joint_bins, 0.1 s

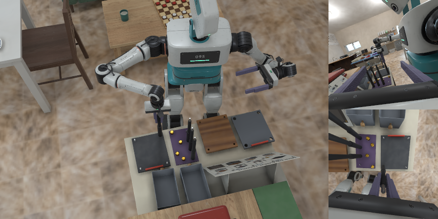R joints 96 57 -88 120 -84 95 61, 385 -229 189, 0 0 -100, 5 -100 0, 17. L joints -15 32 48 132 -46 91 -56, 264 216 334, 20 -98 -7, -96 -18 -19, 128. Torso joints 337. Base. Camera 1310 -186 1819, -52 -1 -85, 4 100 -3

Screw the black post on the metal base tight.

129 128 126 128 128 127 171 0 128 128 128 128 128 128 128 255 128 128 128 128
